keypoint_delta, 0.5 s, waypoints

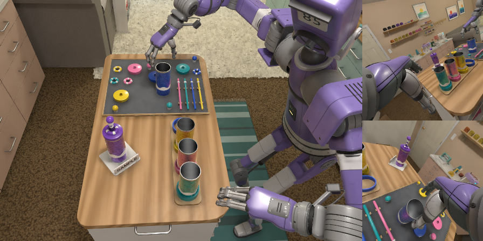R -40 668 875, 1 100 0, -86 0 -52, 85, tips 15 -3 124, 24 97 126, 6 97 126, -10 40 66. L 182 627 271, -29 91 31, 89 37 -27, 96, tips 15 12 123, 21 -106 124, 4 -106 125, -13 -107 122. Base. Camera 849, 4 76 64, 100 -5 0

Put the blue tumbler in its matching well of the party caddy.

R499551498486500492515499509t500509500i500494500m500491500r500500500 L500500500 B500500500
